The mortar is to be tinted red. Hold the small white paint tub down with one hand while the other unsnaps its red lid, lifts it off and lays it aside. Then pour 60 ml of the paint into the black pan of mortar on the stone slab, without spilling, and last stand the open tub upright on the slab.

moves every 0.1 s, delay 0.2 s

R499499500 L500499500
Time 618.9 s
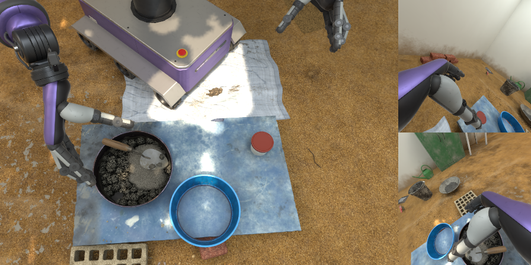C566 R434702322574561473444535425168t526482716i537682718m507683719r478684713l451681680e325649468 L597700430467545417407500537168t526518716i537318718m507317719r478316713l451319680e533679612

hold
Ri501500500m501500500r500482502l500496502
R500500501i503500500m502500500r501428488l503461511 L499499501
Ri504500500m503500500r503397448l510407492
Rm503500500r504414407l513395443
Rr504462420l509434421
Rl502482439
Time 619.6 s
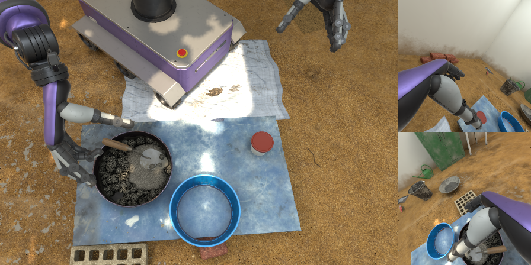C566 R434702322574561473444535425168t526482716i541682718m510683719r481577659l460585669e325649468 L597700431467545417407500537168t526518716i537318718m507317719r478316713l451319680e533679613

Rr500500491l500501477
Rr500500497l502500494
Rl501500497 Li499500500m500503500
Rl501500497 Li496500500m500534497r500518502l500504502
Li493500499m501577474r501572489l503539511
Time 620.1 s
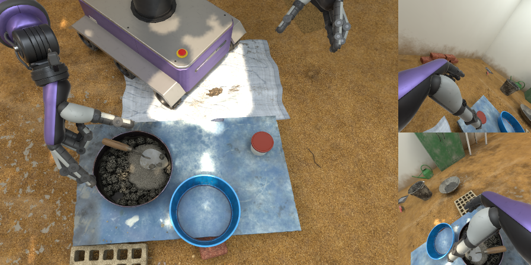C566 R434702322574561473444535425168t526481716i541682718m511683719r483570616l463567608e325649468 L597700431467545417407500537168t526518716i537318718m507318719r478316713l451319680e533679613

Rl500501498 Li492500499m503594433r503603448l510593492
Rl500501498 Li494499499m503567426r504587407l513605443
Lm503527447r503539420l509566421
Lm501506480r502506458l502518439
Rl501501499 Lm501502489l500499477
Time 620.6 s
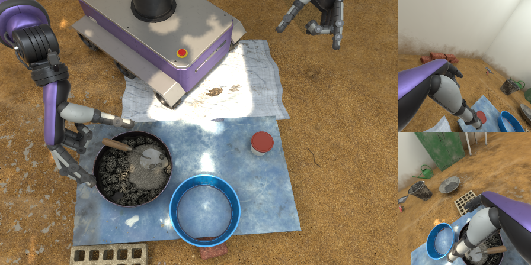C566 R434702322574561473444535425168t526481716i541682718m511683719r483570616l463568605e325649468 L597700431467545417407499537122t526519716i527317717m510423642r482431627l463434632e533679613

Lm500500492r500500497l502500494
Lr500500498l501500497
Lm500499498l501500497
hold
R502500501t500505502i501491501m500494500e501505491 L499501498t500495501i499513502l500498497
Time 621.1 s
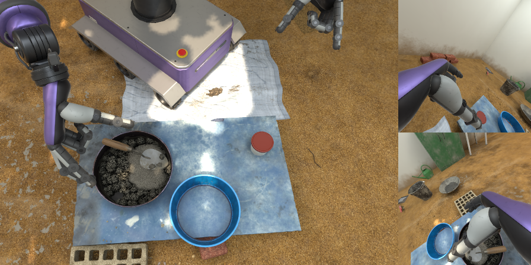C566 R434702322574561473444535425168t526481716i541682718m511683719r483570616l463569604e325649468 L597700431467545417407500537122t526519716i527317717m511424630r483430616l463433607e533679612

R509504503499498500500t500512502i501485501m500488500e495502483 L498506492501502499500t500488501i499519502
R518509505498495500500t500511501i500486500m500488500e493502478 L497512484502504499500t500488501i500517501
R529514508496492499500t500513500i500489500m500488500e500507480 L497519476502506498500t500487500i500505500
R538517510495490498500t500510500i500495500m500488500e509514484 L496525470503508497500t499497501i500503501
R543519511495489499500t500509500i500494500m500490500e519521490 L495529466504509497500t500489501i501512501m500500497r500499497l501500497
